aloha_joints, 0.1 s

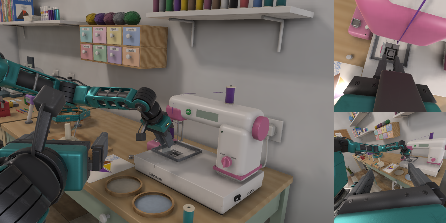R joints 24 20 0 107 -73 88 -48, 414 -98 305, -4 100 -7, 100 3 -2, 94. L joints 53 47 -52 81 -150 86 -106, 580 423 115, 36 45 -82, 76 -65 -3, 22. Torso joints 178. Camera 556 -526 470, 2 97 -25, 100 -1 4
[0.918, 0.819, -0.908, 1.416, -2.613, 1.494, -1.858, 0.24, 0.424, 0.348, -0.001, 1.872, -1.267, 1.540, -0.844, 1.00, 0.178]

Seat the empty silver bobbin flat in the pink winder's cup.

[0.888, 0.919, -0.880, 1.577, -2.541, 1.553, -1.851, 0.24, 0.424, 0.348, -0.002, 1.874, -1.269, 1.539, -0.842, 1.00, 0.178]
